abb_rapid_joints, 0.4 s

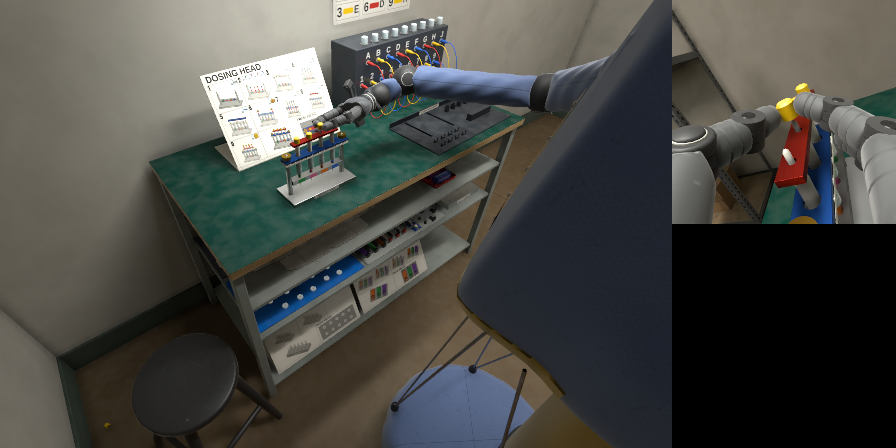R joints 47 48 -56 101 -35 45 170, 718 -34 991, -14 99 1, 86 12 -49, 28, tips 0 -14 177, 15 17 177, -15 57 178. Torso joints 669. Base. Camera 25 554 1474, 54 -49 -68, -67 -74 -1
MoveAbsJ [47.1,48.0,-55.7,101.0,-35.2,45.0,169.8], vmax, fine, tool0;
g_MoveTo 27.9;
Set_thumb [0.0,-13.6,177.0];
Set_index [15.2,17.0,177.4];
Set_middle [-15.2,56.7,178.3];
Set_torso [668.8];
Set_base [0.0,0.0,0.0];

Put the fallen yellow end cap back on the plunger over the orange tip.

MoveAbsJ [47.0,47.9,-55.9,100.6,-35.2,45.1,169.3], vmax, fine, tool0;
g_MoveTo 12.9;
Set_thumb [0.0,-10.5,175.7];
Set_index [15.2,13.0,176.1];
Set_middle [-15.2,57.0,178.3];
Set_base [0.0,-0.1,0.0];
